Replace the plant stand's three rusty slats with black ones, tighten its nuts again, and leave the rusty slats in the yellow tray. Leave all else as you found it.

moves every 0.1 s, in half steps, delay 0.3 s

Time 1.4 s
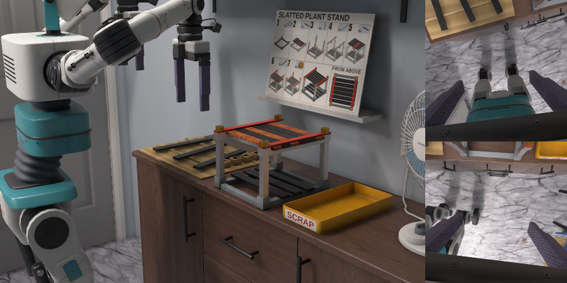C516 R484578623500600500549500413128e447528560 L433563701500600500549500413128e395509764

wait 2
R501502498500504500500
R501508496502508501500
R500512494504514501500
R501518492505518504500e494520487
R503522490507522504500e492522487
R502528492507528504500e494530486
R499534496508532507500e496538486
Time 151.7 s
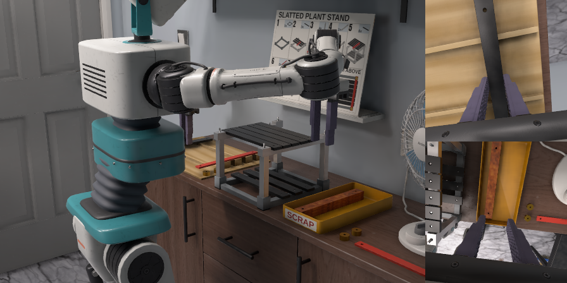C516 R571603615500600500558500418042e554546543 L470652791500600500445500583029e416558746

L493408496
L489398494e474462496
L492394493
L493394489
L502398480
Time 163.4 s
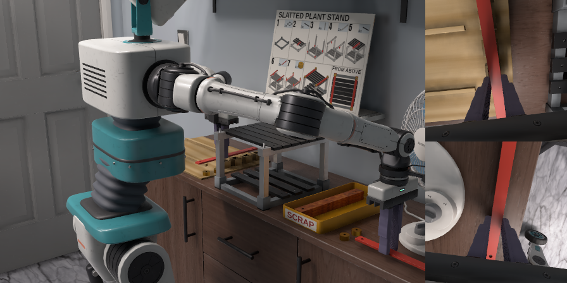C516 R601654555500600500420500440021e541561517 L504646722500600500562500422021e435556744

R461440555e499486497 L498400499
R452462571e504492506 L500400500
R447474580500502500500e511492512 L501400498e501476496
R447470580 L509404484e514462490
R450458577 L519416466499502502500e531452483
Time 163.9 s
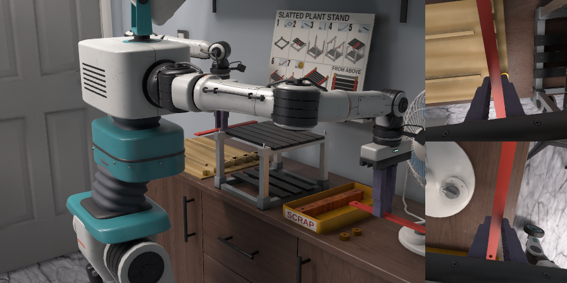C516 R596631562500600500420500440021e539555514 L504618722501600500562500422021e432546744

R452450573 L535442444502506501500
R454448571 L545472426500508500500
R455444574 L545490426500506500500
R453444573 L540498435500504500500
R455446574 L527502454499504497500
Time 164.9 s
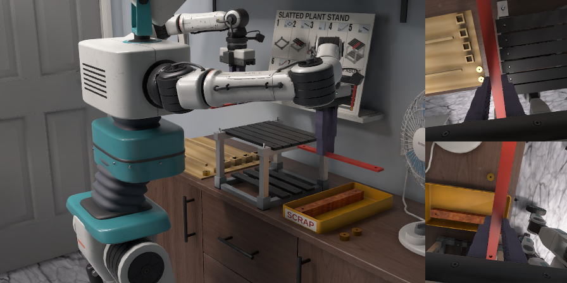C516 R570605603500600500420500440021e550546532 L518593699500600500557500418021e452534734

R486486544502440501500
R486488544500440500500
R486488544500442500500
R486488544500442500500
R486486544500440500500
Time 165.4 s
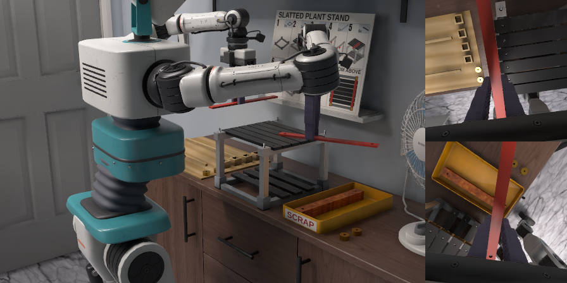C516 R564599617500600500456500410021e554543543 L518593699500600500557500418021e452534734

R488486544501440498500e504488539
R488488544501440498500e503488543
R488488544502442501500e503494543
R488490538502448501500e502496539
R490492530500458500500
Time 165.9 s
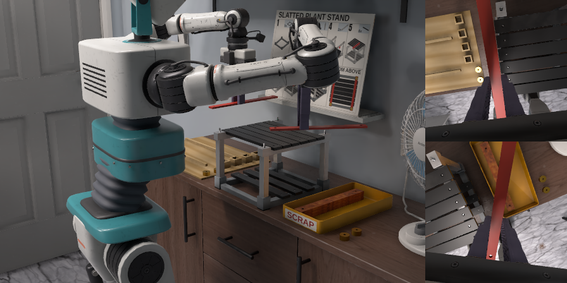C516 R560596629500600500512500401021e556541555 L518593699500600500557500418021e452534734

R493494521501470498500
R496496513501482498500
R498498508500492500500
R499498502
hold
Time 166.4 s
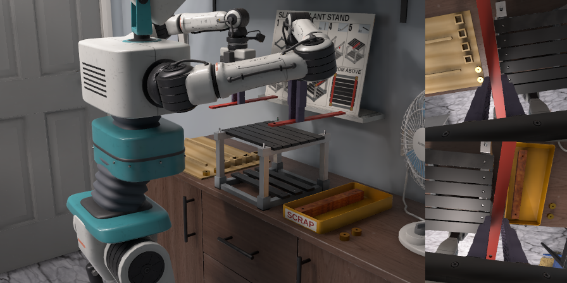C516 R557593639500600500554500416021e556540565 L518593699500600500557500418021e452534734

hold
hold
R497504503 L502504494
R492510506 L506510489
R484522512 L510522482
R476530517 L514532475500502500500
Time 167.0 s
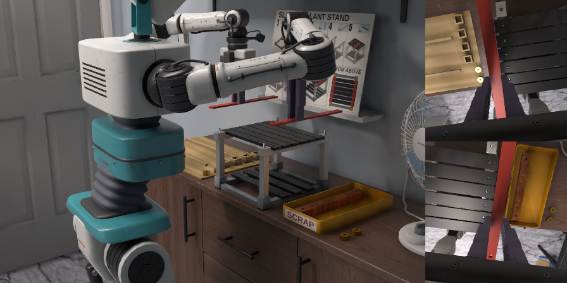C516 R557593640500600500557500418021e556540566 L518593699500600500557500418021e452534734

R475538519 L515540473
R479544514 L514544477
R487540508 L509540486
R492532504 L504530495e505506497
R497520501502498501500 L500520500
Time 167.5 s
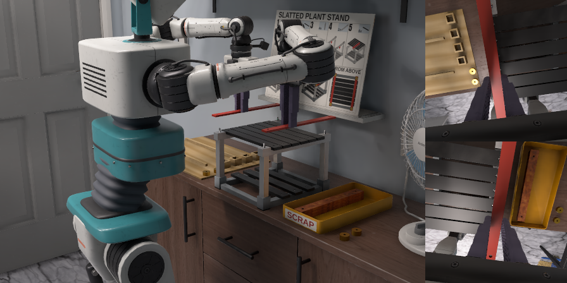C516 R552600643500600500557500418021e557543569 L521600694500600500557500418021e457536733

R500512500 L500512500
R502510501500500500500 L498510499
R500510500 L498510499
R500510500 L500510500
R500510500 L500510500
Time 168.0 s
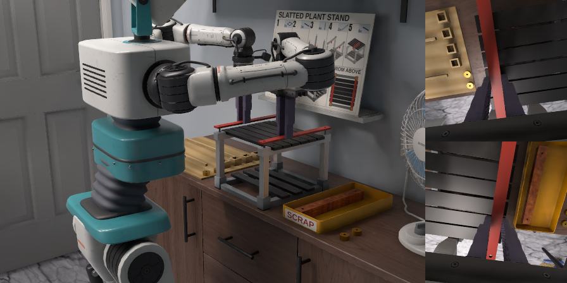C516 R550607644500600501557501418021e557547569 L522608692500600500557500417021e458539732

R500510500 L500510500
R500508500 L500508500
L500504500
hold
hold
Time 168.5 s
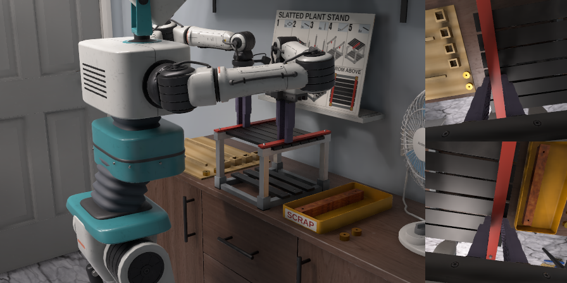C516 R550610644500600500557500418021e557548570 L522610692500600500557500418021e458540732

R500502500500500500515 L500502500500500500515
hold
hold
hold
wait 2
R500492500 L500492500
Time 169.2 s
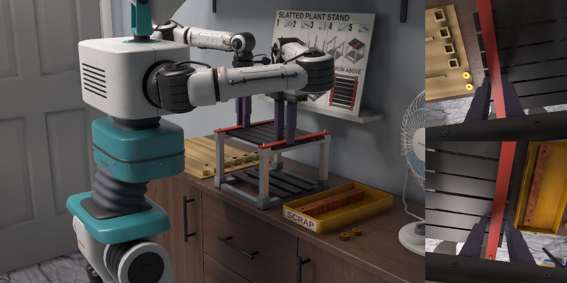C516 R550611644500600500557500418036e557548570 L522611692500600500557500418029e459540732

R500482500 L500482500
R504466495 L497466501
R506446487e497468491 L490446505
R518448464 L468446515
R534470433 L433470527
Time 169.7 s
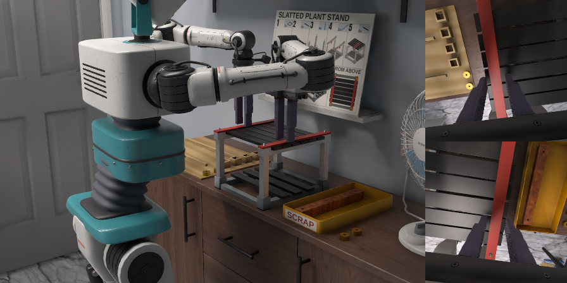C516 R550608644500600500557500418036e557548570 L522609692500600500557500418036e458540732

R543492411 L411494537
R547498406 L406508539
R548500404 L413528535501500503506
R548502404 L428556529
R547502406 L447580523e448536517
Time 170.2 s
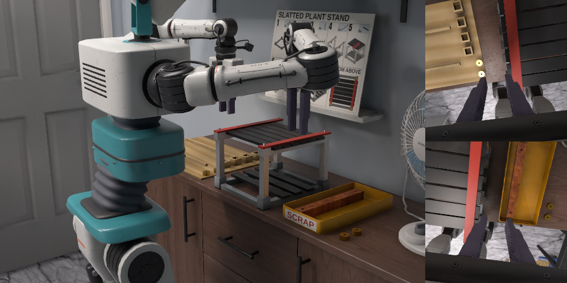C516 R557600631500600500557501418036e556544556 L509600697501600500557499418036e445537738

R547500406 L469596513e469532511
R545506405 L486602506
R546518408e468508437 L495602503500500500500
R544536415498502499506 L500596500
R536558427 L502584501
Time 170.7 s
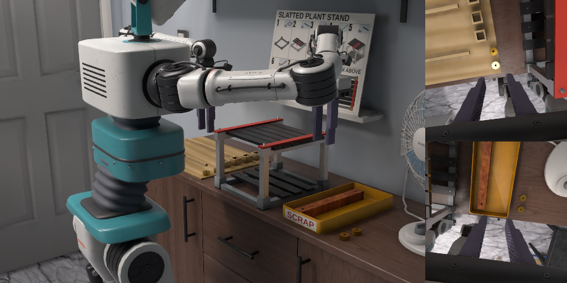C516 R571600602500600501557501418036e551548533 L491620705500600500557500418042e428545744

R525582447 L502566501
R516596469 L500542500
R506602487 L500522500
R501604496
R500598500
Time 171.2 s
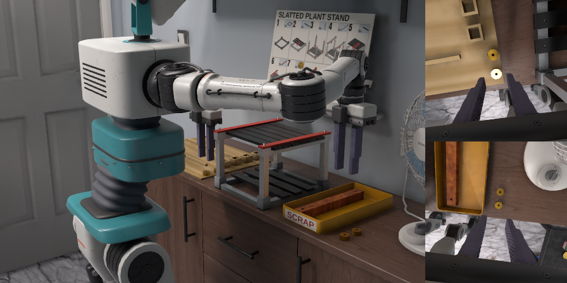C516 R581616582499600500557500418042e543552519 L491643705500600500556500417042e430555745

R502586501
R500566500 L500500500
R500544500
R500524500
hold
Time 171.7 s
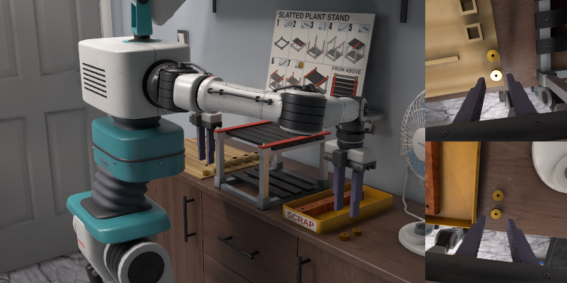C516 R582642581499600499557500418042e543559519 L491644705500600500557500418042e431556745

hold
hold
R500506500 L500508500
R500516500e503494503 L500516500
R500528500e501502503 L500526500
R500534500e501506503 L500534500
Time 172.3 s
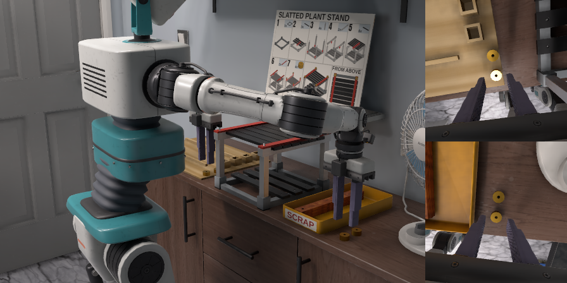C516 R582646581500600500557500418042e543561520 L491644705500600500557500418042e431556745

R499536497e501506503 L498534499
R501528498 L500530500
R498522499 L500524500
R500518500500500500460 L500518500500500500460
R500508500500500500460 L500508500500500500460
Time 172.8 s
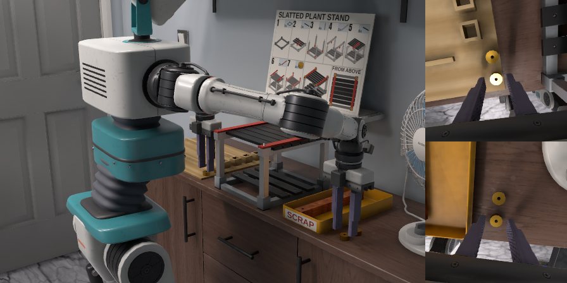C516 R582654581500600500557500418042e544562521 L491652705500600500557500418042e432560744

R500502500500500500460 L498502499500500500460
L498500499500500500464
R500500500500500500469 L500500500
hold
R500498500 L500498500
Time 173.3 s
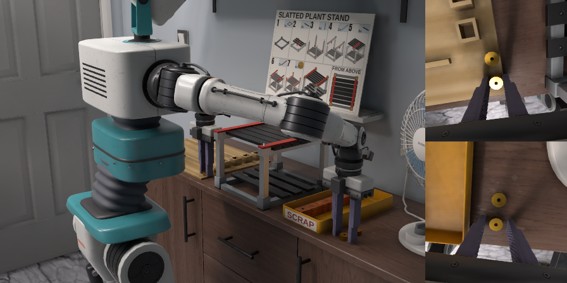C516 R581657581500600500557500418031e544563522 L491655705500600500557500418025e433561744

R500490500 L500492500
R500476500 L500482500
R500452500 L500464500
R500430500 L500448500
R500412500 L500430500
R500402500e496490494 L500418500e489460503
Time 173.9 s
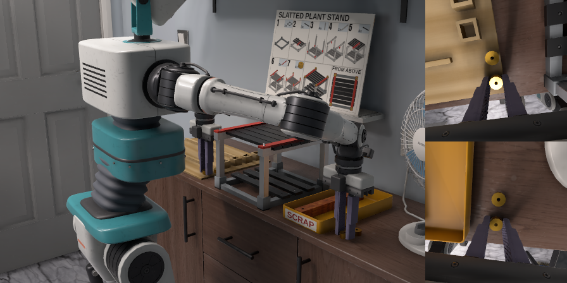C516 R582656581500600500557500418024e544563521 L491654705500600500557500418024e432561744

R500396500e495476490 L500412500e489456501
R498398499e498468493 L500412500500496500500
R501396504e499472502 L500412500500474500500
R500400513e508476513 L501412498499450502500
R502406532e519476527 L506412489499430502500
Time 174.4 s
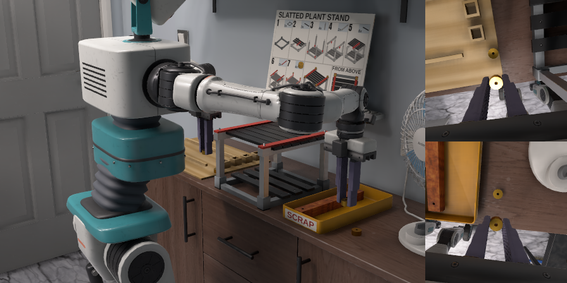C516 R581631581500600500557500418024e542557518 L491634705500600500557500418024e429552745

R503416551500498500500e530476545 L509416480500416500500
R503438575e537476562 L516426463500408500500
R504462592500498500500e539476575 L523438447498402499500
R506482600500496500500 L530458434498398499500
R505494602 L531476428500398500500e565458468
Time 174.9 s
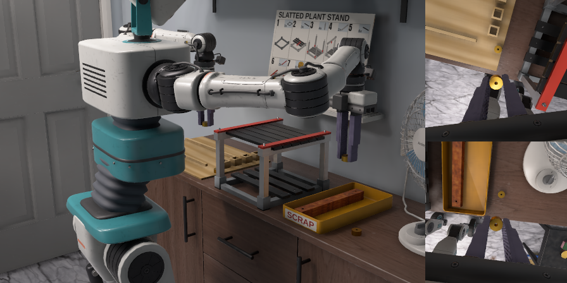C516 R582604588500600500557500418024e546550523 L492609702500600500590500456024e429541744

R504502604503496499500 L528490433500402500500e557458468
R504504604503496499500 L522500444498410499500
R504502604500496500500 L516502463498424499500
R504500604501496498500 L509502480498438499500
R504502604501494498500 L505500491499464497500
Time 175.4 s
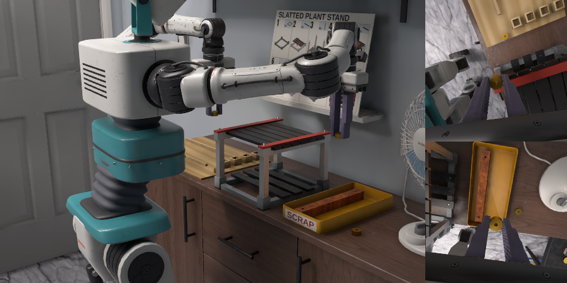C516 R583599615500600500560500420024e555545547 L499599685499600501588500547024e445529736

R504502604 L501500496
R504502604503496499500
R505502602503496499500 L500500500500500500500
R506500592501496498500
R505500577501496498500
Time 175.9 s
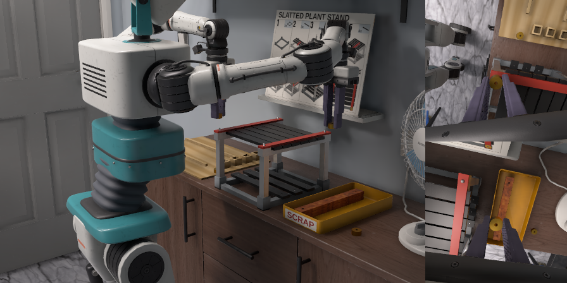C516 R583599644499600499563500422024e556544576 L502599679500600500558500581024e449527733

R504498554
R505500531501498498500
R504500514501498498500
hold
hold
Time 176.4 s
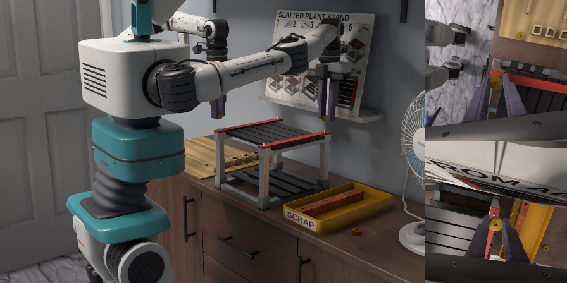C516 R584599667499600499565500424024e546543603 L502599679500600500558500581024e449527733

hold
R499504497 L500506500
R497512495 L503512499
R497522495 L505520497
R497526495 L505526497
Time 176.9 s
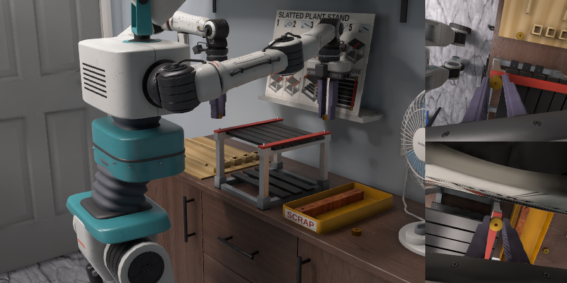C516 R584600669500600500566500425024e545543606 L502599679500600500558500581024e449527733

R497524497 L503526499
R499520497 L500520500
R500512500 L500512500
R500508500 L500508500
R500506500 L500506500
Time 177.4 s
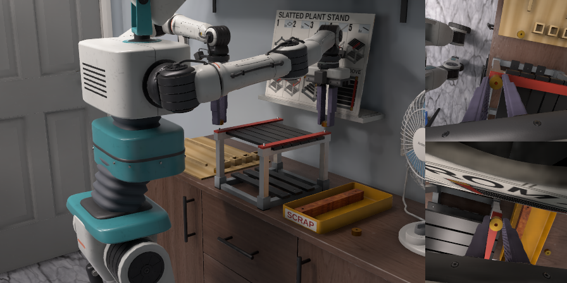C516 R584605667500600500566500425024e547546602 L503605679500600500558500581024e451529733

R500506500 L500506500
R500506500 L500506500
R500506500500506500500 L500504500500506500500
R500502500500540500500 L500502500500540500500e503502499
R500502500500576500500 L500502500500578500500
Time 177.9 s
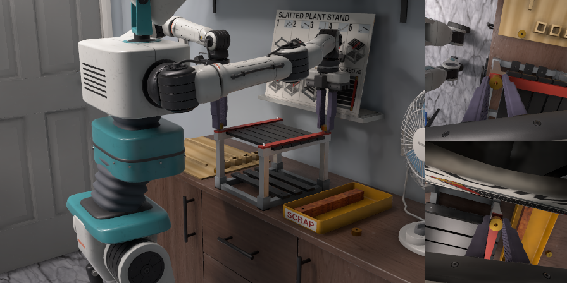C516 R584608667500600500566500425024e548547602 L503608679500600500558500581024e451530733

R501502498500592500500 L500502500500594500500
R501500498503594499509 L500502500500594500500
R500502500509590492500 L502502501500596500500e504512501
R502502501515586486500 L502502501500596500500
R502500501519586487500 L501502498500596500500
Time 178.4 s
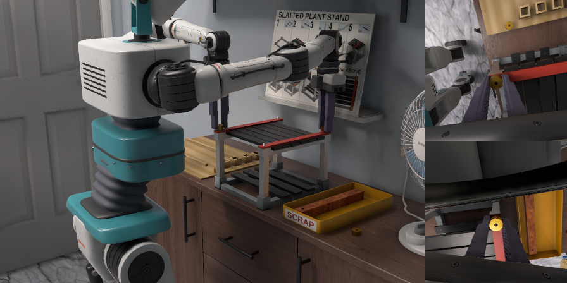C516 R584608667500600500524500403024e548548602 L503608679500600500590500544024e452533734

R502500501520590492500 L500502500500596500500
R500500500517594499500 L500502500500596500500e502508501
R500500500515596507500 L500502500500596500500
R501502503514598509500 L500502500500596500500
R501502503514598509500 L500502500500596500500
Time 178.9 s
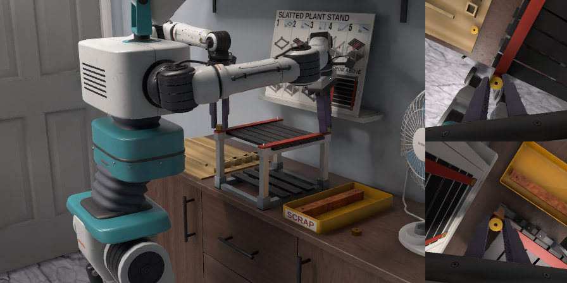C516 R584608667513599508444514418026e553547590 L503608679500600500590500456024e453537735

R500502500514598509500 L500502500500596500500e501510503
R500502500514598509500 L501502498500596500500
R500502500514598509500 L501502498500596500500
R500502500512598508500 L500502500500590500500
R500500500512598508500e499494497 L500500500500556500500
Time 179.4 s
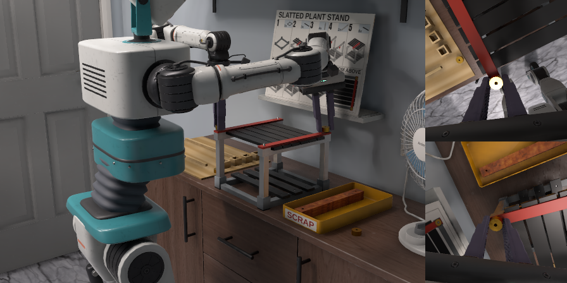C516 R584608667513599509401513498026e553548589 L503608679500600500520500402024e453540735

R500500500512598508500
R500500500514596509500
R500500500514596509500
R499500502513598511500
R499500502513598511500
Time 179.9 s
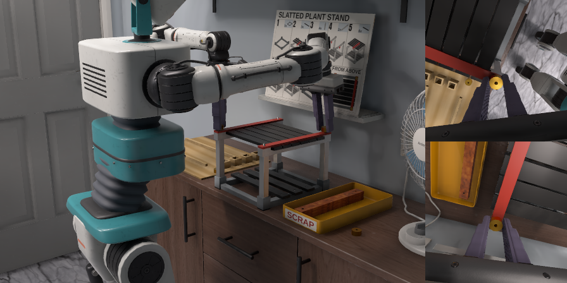C516 R584608667514599509440501580025e553547589 L503608679500600500460500408024e454542735

R499500502514598509500
R499500502515590507500
R499500502511556506500
hold
hold
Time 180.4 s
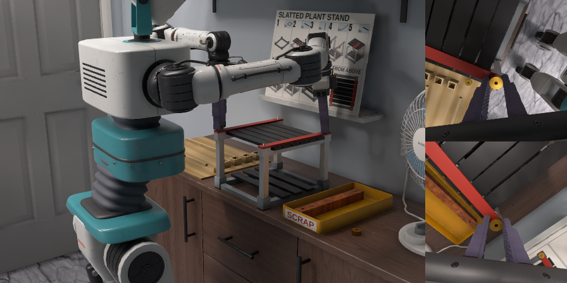C516 R584608667513599509528488595026e553548590 L503608679500600500460500408024e454542735

hold
R502498501501504498510 L500502500500504500510
R500494500501502498508 L500502500500500500500
R502494501497466497500 L500502500500462500500e498490499
R502494501492426493500 L500502500500420500500
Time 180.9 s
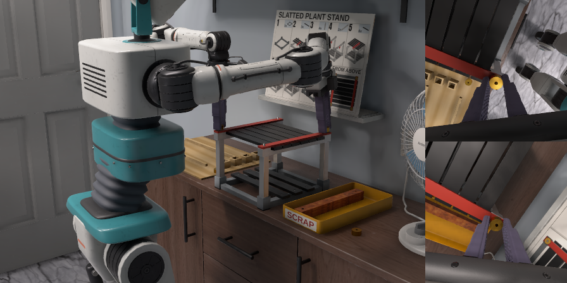C516 R583608667513599509551485585026e553548589 L503608679500600500460500408024e454542735

R502496501488408490500 L500500500500402500500
R500500500487406489500 L500500500500398500500
R500502500486406491500 L500500500500398500500e496484499
R500500500488406492500 L500500500500398500500
R500500500488406492500 L500498500500398500500
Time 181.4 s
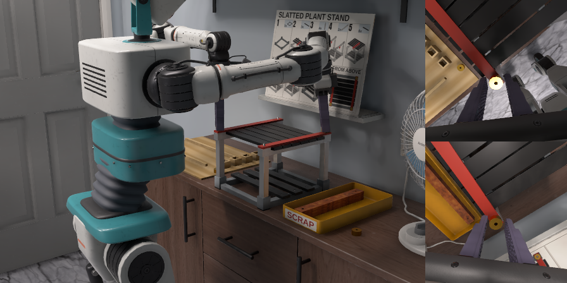C516 R584607667513599510509489599034e553547589 L503609679500600500507500400034e454540735

R500500500488404492500 L500500500500398500500
R500500500488404492500 L500500500500398500500e494484500
R500500500488406490500 L500500500501398498500
R498500499487406489500 L500500500501398498500
R500500500486406491500 L500500500500398500500e497484497
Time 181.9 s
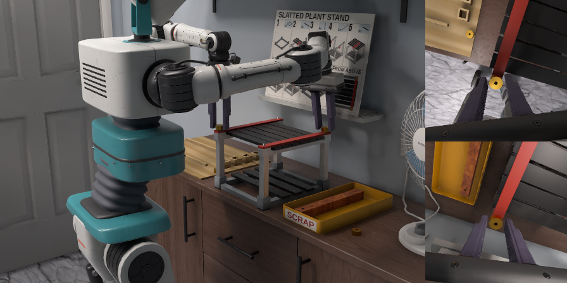C516 R584608667513599509421505561034e553547589 L503609679499600500591501459034e453537735

R500500500488406492500 L499500502500398500500
R500500500488406492500 L500500500500398500500
R500500500486406491500 L500500500500398500500e497484497
R500500500486404491500 L502500501500396500500
R500500500488404492500 L500500500500398500500
